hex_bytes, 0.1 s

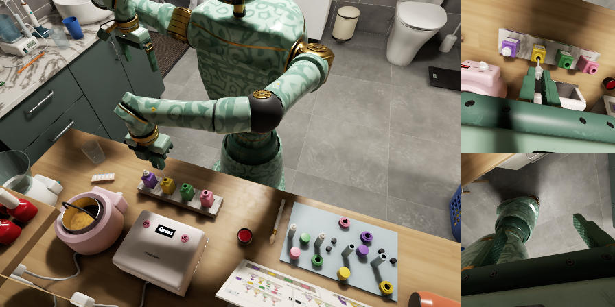R -326 521 809, 0 100 0, -84 0 54, 110. L -236 631 459, 0 100 0, 94 -1 -35, 11. Base. Camera 805, -3 79 61, 100 4 0

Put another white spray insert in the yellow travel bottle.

8008008008008008000007FF804863800800800FF1800800800
